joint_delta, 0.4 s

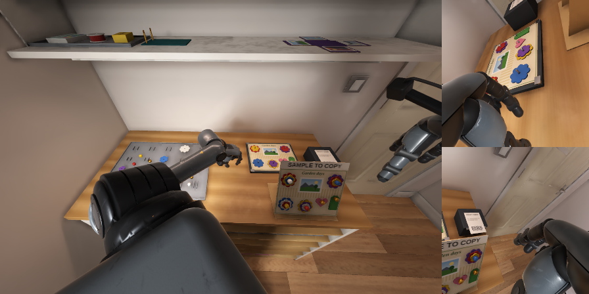R joints 95 50 -57 102 -108 96 -111, 505 13 390, 0 0 -100, 100 0 0, 96, tips 17 -13 122, 29 106 123, 6 107 125, -18 107 121. L joints -27 35 12 129 39 -64 -2, 416 407 56, 4 3 -100, -99 14 -3, 18, tips 17 -23 123, 26 -70 125, 6 -44 75, -13 -40 66. Torso joints 686. Base. Head 54 44. Camera 98 66 624, 42 58 -70, 81 -59 0

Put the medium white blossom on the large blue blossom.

R500500500501499500500500 L331444613567561542444499t500501500i500499500m500500500r500500500 B500500500
